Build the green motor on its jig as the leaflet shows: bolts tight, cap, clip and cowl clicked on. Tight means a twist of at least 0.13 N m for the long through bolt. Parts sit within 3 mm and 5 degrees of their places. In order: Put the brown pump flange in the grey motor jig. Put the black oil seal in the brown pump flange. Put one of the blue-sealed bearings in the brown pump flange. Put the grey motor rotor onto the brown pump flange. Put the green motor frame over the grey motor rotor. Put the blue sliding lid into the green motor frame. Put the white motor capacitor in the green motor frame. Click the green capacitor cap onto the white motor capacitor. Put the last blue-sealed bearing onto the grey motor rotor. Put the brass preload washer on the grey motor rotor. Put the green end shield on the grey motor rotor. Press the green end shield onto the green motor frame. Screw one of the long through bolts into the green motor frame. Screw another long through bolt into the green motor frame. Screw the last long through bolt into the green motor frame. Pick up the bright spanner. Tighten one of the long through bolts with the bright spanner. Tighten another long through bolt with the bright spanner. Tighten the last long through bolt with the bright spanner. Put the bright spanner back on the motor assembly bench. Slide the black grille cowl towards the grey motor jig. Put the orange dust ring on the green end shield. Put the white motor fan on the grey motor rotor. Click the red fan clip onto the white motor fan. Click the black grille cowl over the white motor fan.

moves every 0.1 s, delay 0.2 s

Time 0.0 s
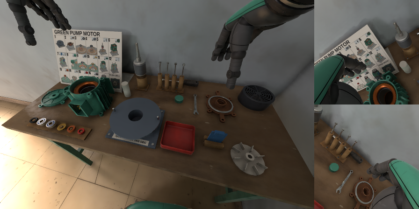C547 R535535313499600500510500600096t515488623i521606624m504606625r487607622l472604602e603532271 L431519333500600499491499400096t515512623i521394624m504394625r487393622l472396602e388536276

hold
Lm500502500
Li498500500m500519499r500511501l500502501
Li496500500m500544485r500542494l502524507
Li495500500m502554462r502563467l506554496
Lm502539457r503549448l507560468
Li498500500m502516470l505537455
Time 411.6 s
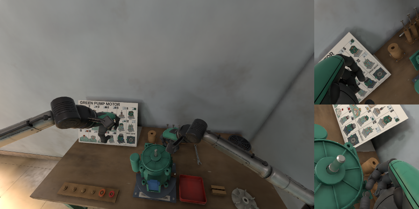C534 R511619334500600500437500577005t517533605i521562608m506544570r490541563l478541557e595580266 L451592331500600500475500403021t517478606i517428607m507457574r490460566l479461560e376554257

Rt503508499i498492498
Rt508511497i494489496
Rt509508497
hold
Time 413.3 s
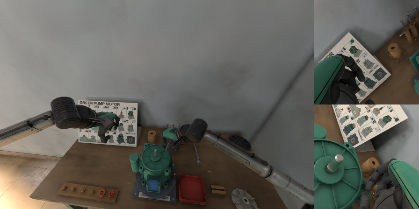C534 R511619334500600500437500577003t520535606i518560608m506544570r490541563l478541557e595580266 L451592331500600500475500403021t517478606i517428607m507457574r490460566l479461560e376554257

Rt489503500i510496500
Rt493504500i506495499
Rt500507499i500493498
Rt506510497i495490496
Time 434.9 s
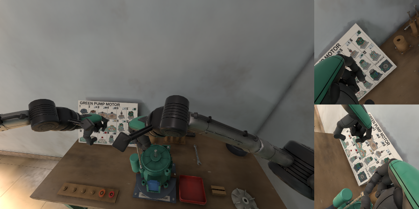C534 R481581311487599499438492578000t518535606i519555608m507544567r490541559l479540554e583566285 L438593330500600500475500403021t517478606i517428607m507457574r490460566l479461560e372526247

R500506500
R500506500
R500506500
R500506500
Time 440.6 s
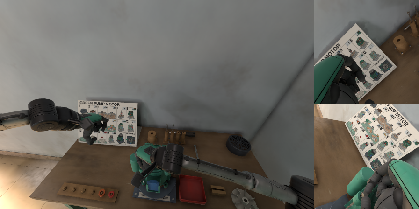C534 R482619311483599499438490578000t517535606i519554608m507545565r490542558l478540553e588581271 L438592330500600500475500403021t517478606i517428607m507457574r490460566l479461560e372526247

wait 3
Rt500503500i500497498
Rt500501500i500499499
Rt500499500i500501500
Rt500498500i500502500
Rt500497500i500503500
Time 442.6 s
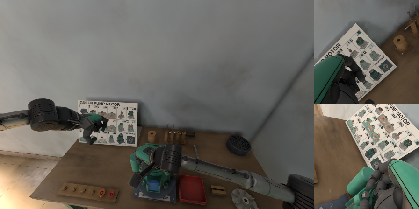C534 R482619311488599499437493578011t517529606i518564608m507544574r490541565l478540558e586581273 L438592330500600500475500403021t517478606i517428607m507457574r490460566l479461560e372526247

R499500498500500492500r500499501
R499500498500500494500
R500500499500500496500
Rl500500501
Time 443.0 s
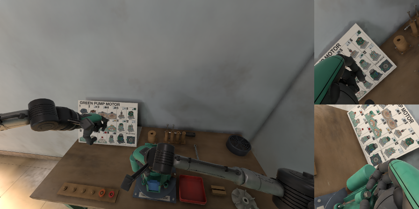C534 R482619310499600500437499578011t517529606i518564608m507544574r490540566l479539559e582580276 L438593330500600500475500403021t517478606i517428607m507457574r490460566l479461560e372526247

hold
hold
R501500501
R502500503
hold
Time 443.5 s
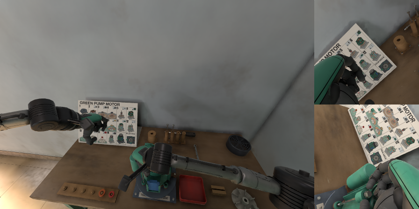C534 R482619310500600500437500578011t517529606i518564608m507544574r490540566l478539560e581580277 L438592330500600500475500403021t517478606i517428607m507457574r490460566l479461560e372526247

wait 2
Rt500503501i500497500
Rt500505500i500495500
Ri500495500
Rt500503500i500495500
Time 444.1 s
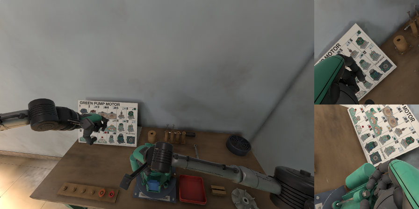C534 R482619311500600500437500578008t517530607i518563608m507544574r490540566l478539560e582579276 L438592330500600500475500403021t517478606i517428607m507457574r490460566l479461560e372526247

R500500500t500502500i500499499
Rt500502500i500500499
Rt500499499i500497498
Rt501501498i501495498m500500498r500501498l501500498
Rm500500497r500500497
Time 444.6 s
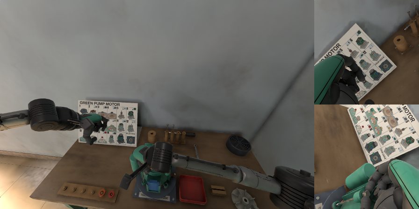C534 R482619311500600500437500578002t517535606i518560608m507544574r490540566l478539560e582579277 L438592330500600500475500403021t517478606i517428607m507457574r490460566l479461560e372526247

Ri501496499m500500497r500500497l500500497
Rt500502500m500500497r500501498
Ri500496499r500501498l500500498
hold
Rt500502499
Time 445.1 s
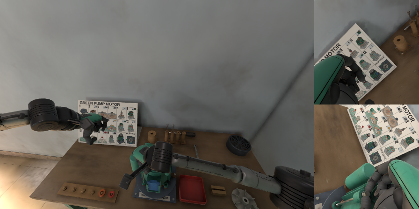C534 R482619311500600500437500578001t518535605i519557607m507544570r490540563l478540557e582579276 L438593330500600500475500403021t517478606i517428607m507457574r490460566l479461560e372526247

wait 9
Rt501506497i501496497m500500501r500500501l500500501
Rt500499500i500504500m500500503r500500502l500500502
Rt499497500i501505501r500500503l500500503
Rt496498500i504504501m500500503r500500503
Rt493500500i507500500l500500502
Rt491502500i508497500m500501502r500500502
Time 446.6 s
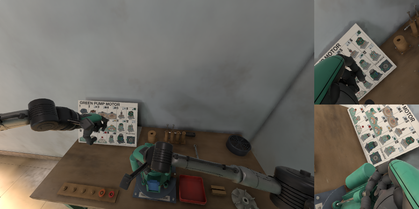C534 R482620311500600500437500577004t517533605i519561607m507544572r490541564l478539558e582579276 L438592330500600500475500403021t517478606i517428607m507457574r490460566l479461560e372526247

Rt494502500i505496500m500501502
Rt499505500i500494499r500500502l501500501
Rt503509497i495490496
Rt506512496i494489495m500500501
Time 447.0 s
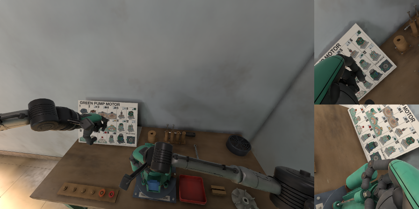C534 R482619311500600500437500577002t510535605i528558607m507545574r490541566l478539560e582579277 L438592330500600500475500403021t517478606i517428607m507457574r490460566l479461560e372526247

Rt507508497l500500501
hold
Ri495493495m500500501r500500501
Rt506508495
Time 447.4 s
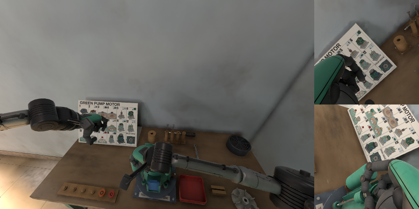C534 R482619311500600500437500577000t512538606i526553607m507545575r490541568l479539561e582579277 L438592330500600500475500403021t517478606i517428607m507457574r490460566l479461560e372526247

Rt507508495
Ri498492495
hold
Rt505510494
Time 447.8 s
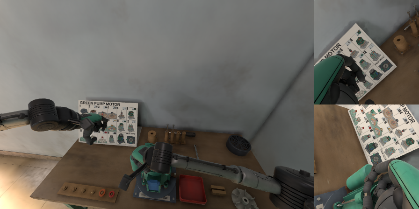C534 R482619311500600500437500577000t516536606i521555607m507545576r490541568l479539561e582579277 L438593330500600500475500403021t517478606i517428607m507457574r490460566l479461560e373526248

hold
Rt501498500i499502500
Rt500497500i498505500
Rt500496500i499506500
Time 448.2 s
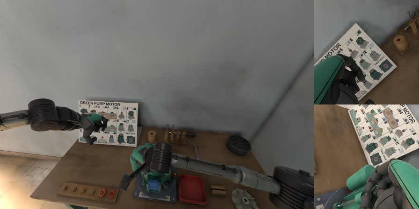C534 R482619311500600500437500577000t519536605i520555607m507545576r490541568l479539561e582579277 L438593330500600500475500403021t517478606i517428607m507457574r490460566l479461560e373526247

Rt497498500i501504501
Rt493499500i506501500
Rt490501500i508498500l500500501
Rt491502500i507496500
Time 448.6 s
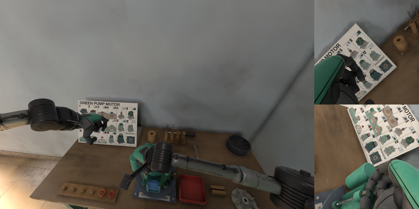C534 R482620311500600500437500578005t519533605i519561607m507545576r490541568l479539561e582579276 L438592330500600500475500403021t517478606i517428607m507457574r490460566l479461560e372526247

Rt496504499i503495499
Rt502508498i498492497
Rt505511496i494489495
Rt507508498
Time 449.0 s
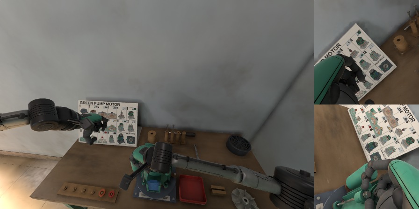C534 R482619311500600500437500577002t510534606i527557607m507545576r490541569l479539562e582579277 L438592330500600500475500403021t517478606i517428607m507457574r490460566l479461560e373526248

hold
Rt507507497
Rt506507496
Rt507508495
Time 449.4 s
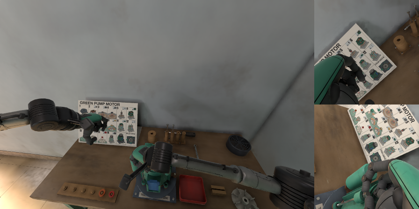C534 R482619311500600500437500577000t512538606i525554607m507545576r490541569l479539562e582579277 L438592330500600500475500403021t517478606i517428607m507457574r490460566l479461560e372526247

Rt507508495
Rt507509494i496492494
Rt507509494
hold
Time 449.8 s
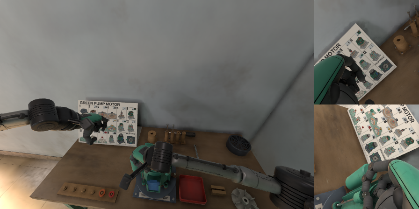C534 R482619311500600500437500577000t514537606i525555607m507545576r490541569l479539562e582579277 L438592330500600500475500403021t517478606i517428607m507457574r490460566l479461560e372526247

Rt503499500i499500500
Rt502498499i499503500
Rt502497499i499505500
Rt499498499i500504500
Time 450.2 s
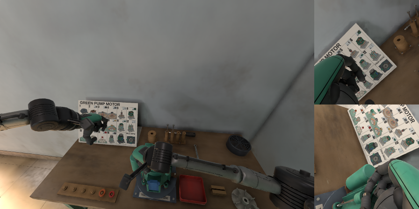C534 R482619311500600500437500577001t518535606i519557607m507545576r490541569l479539562e582579277 L438593330500600500475500403021t517478606i517428607m507457574r490460566l479461560e373526247

Rt495499500i504502500
Rt491501501i508499500
Rt490502501i509497500
Rt494503500i505495500
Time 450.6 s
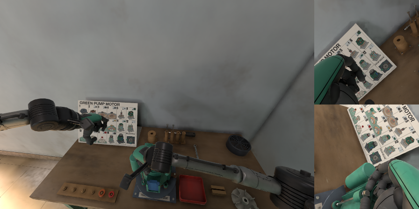C534 R482620311500600500437500578006t516533605i521561607m507545576r490541569l479539562e582579276 L438592330500600500475500403021t517478606i517428607m507457574r490460566l479461560e372526247

Rt500506499i499493499
Rt504510497i494490496
Rt506512496i494489495
Rt507507497i496492496
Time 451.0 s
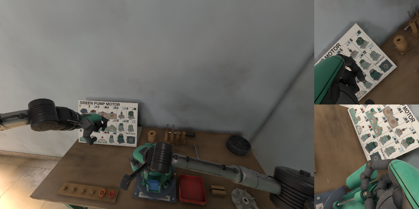C534 R482619311500600500437500578000t511537605i526555607m507545576r490541569l479539562e582579277 L438592330500600500475500403021t517478606i517428607m507457574r490460566l479461560e372526247

hold
Rt507507496i495492495
Ri495492494
Rt507508495
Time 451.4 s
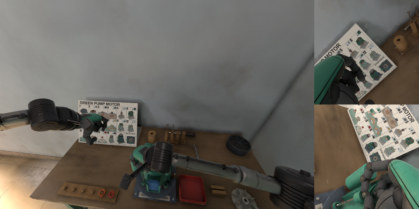C534 R482619311500600500437500577000t513538606i526554607m507545576r490541569l479539562e582579277 L438592330500600500475500403021t517478606i517428607m507457574r490460566l479461560e372526247

Ri496492494
Rt507510494
hold
Ri497491495
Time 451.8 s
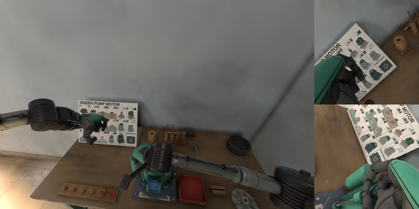C534 R482619311500600500437500577000t515536606i523555607m507545576r490541569l479539562e582579277 L438593330500600500475500403021t517478606i517428607m507457574r490460566l479461560e372526247

Rt503498499i495503500
Rt503497499i497505500
Rt501497499i500505500
Rt497498500i503503500
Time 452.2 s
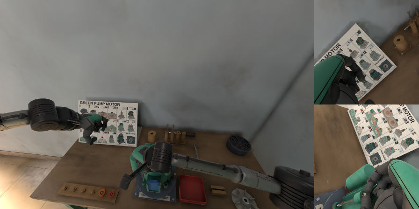C534 R482619311500600500437500577001t518535605i519557607m507545576r490541569l479539562e582579277 L438593330500600500475500403021t517478606i517428607m507457574r490460566l479461560e373526247

Rt492500500i506500500
Rt490502501i509497500
Rt492503500i506496500
Rt497504500i501494499
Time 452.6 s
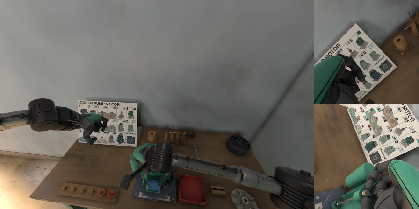C534 R482620311500600500437500578005t515533605i522561607m507545576r490541569l479539562e582579276 L438592330500600500475500403021t517478606i517428607m507457574r490460566l479461560e372526247

Rt503508498i496491497
Rt506512496i494489495
Rt507508497
R501500501
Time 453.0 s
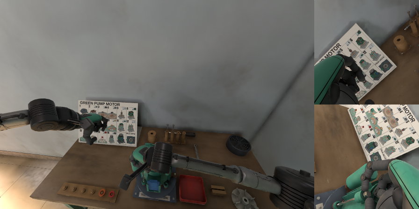C534 R482619311500600500437500577000t511538605i526554606m507545576r490541569l479539562e582579277 L438592330500600500475500403021t517478606i517428607m507457574r490460566l479461560e372526247

Rt507507496
Ri495492494
Rt507508495
hold
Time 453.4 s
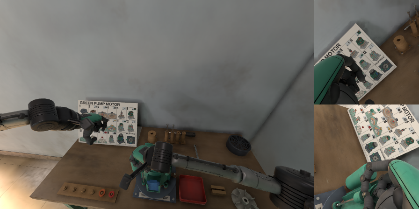C534 R482619311500600500437500577000t513537606i526553607m507545576r490541569l479539562e582579277 L438592330500600500475500403021t517478606i517428607m507457574r490460566l479461560e372526247

Rt507509494
Ri495493495
Ri494493495
Rt503498500i493503500
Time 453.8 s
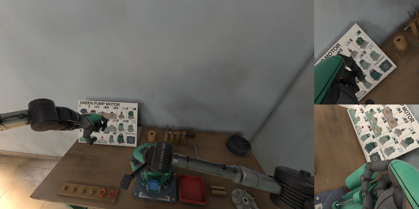C534 R482619311500600500437500577000t515537606i526554607m507545576r490541569l479539562e582579277 L438592330500600500475500403021t517478606i517428607m507457574r490460566l479461560e372526247

Rt503497499i496504500
Rt501497499i499505500
Rt499498499i501504500
Rt494499500i505501500
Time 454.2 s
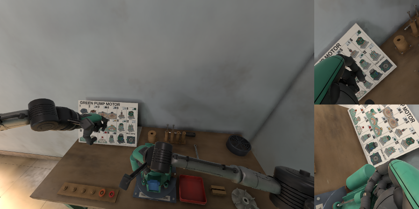C534 R482619311500600500437500578003t519534605i519559607m507545576r490541569l479539562e582579277 L438593330500600500475500403021t517478606i517428607m507457574r490460566l479461560e373526247

Rt491501501i508498500
Rt490502501i508496500
Rt495503500i504495499
Rt501507498i498493498
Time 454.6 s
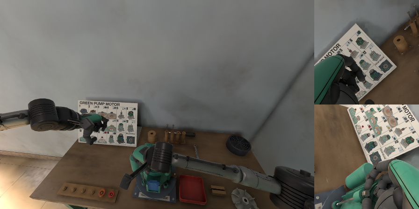C534 R482619311500600500437500578004t512533605i525560607m507545576r490541569l479539562e582579277 L438592330500600500475500403021t517478606i517428607m507457574r490460566l479461560e372526247

Rt505511496i494490496
Rt506512496i494490495
R501499501t507507497i496492496
Rt507507496
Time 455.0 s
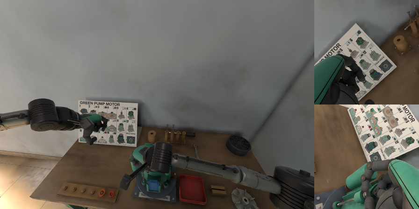C534 R482619311500600500437500577000t511538605i525554607m507545576r490541569l479539562e581579277 L438592330500600500475500403021t517478606i517428607m507457574r490460566l479461560e372526247

hold
Rt506508495i495492494
Rt506509495i495492494
Rt506509494
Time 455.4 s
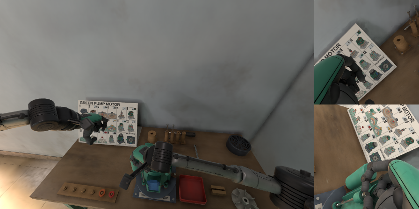C534 R482619311500600500437500577000t514537606i525554607m507545576r490541569l479539562e582579277 L438592330500600500475500403021t517478606i517428607m507457574r490460566l479461560e372526247

Rt505510494i502491495
hold
hold
Rt502498499i499503500
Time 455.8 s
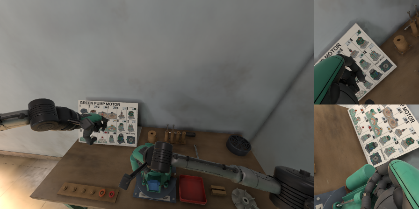C534 R482619311500600500437500577000t517536606i519556608m507545576r490541569l479539562e582579277 L438593330500600500475500403021t517478606i517428607m507457574r490460566l479461560e372526247

Rt501497499i498505500
Rt500497499i499505500
Rt496499500i503503500
R500500500t492500500i507499499
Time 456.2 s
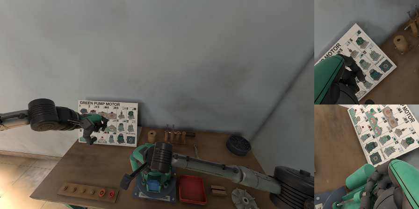C534 R482619311500600500437500578004t519534605i518560608m507545576r490541569l479539562e582579277 L438592330500600500475500403021t517478606i517428607m507457574r490460566l479461560e372526247

Rt490502500i509497499
Rt493502500i506496500
Rt498505499i500494499
Rt503510498i495490497
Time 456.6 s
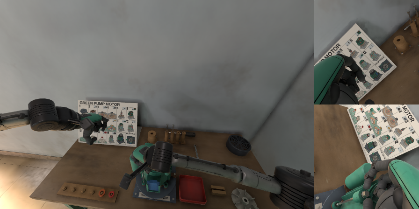C534 R482619311500600500437500577003t511534605i527559607m507545576r490541569l479539562e582579277 L438592330500600500475500403021t517478606i517428607m507457574r490460566l479461560e372526247

Rt506512496i493489495
Rt507508497i495491495
Rt507507496i498492496
Rt507508495i501493496
